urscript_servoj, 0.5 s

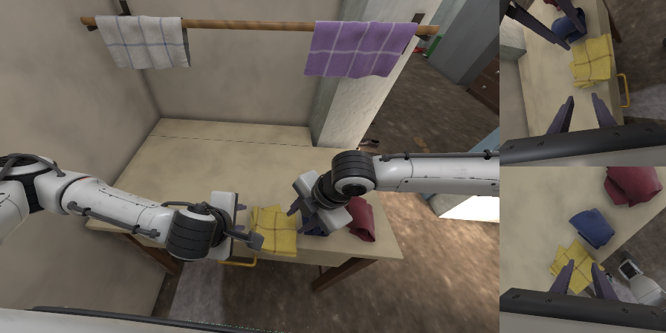R joints 87 40 -107 119 73 -65 -41, 393 -101 862, 12 16 -98, -81 -55 -19, 43. L joints 66 34 -99 134 27 -85 11, 384 57 870, 52 -18 -83, -85 1 -53, 44. Torso joints 391. Base. Head 6 49. Camera 148 8 1357, 66 7 -75, 10 -100 0
servoj([1.5185, 0.6954, -1.8629, 2.0835, 1.2686, -1.1324, -0.7151]) # right
rq_move(170) # right
servoj([1.1537, 0.5994, -1.7275, 2.3408, 0.4663, -1.4768, 0.1844]) # left
rq_move(167) # left
set_torso([0.391])
set_base([0.000, 0.000, 0.0000])
set_head([0.0993, 0.8501])

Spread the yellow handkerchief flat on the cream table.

servoj([1.5543, 0.5983, -1.8806, 1.9049, 1.4355, -1.1497, -1.1981]) # right
servoj([1.1811, 0.7391, -1.7213, 2.3423, 0.4355, -1.3362, 0.1050]) # left
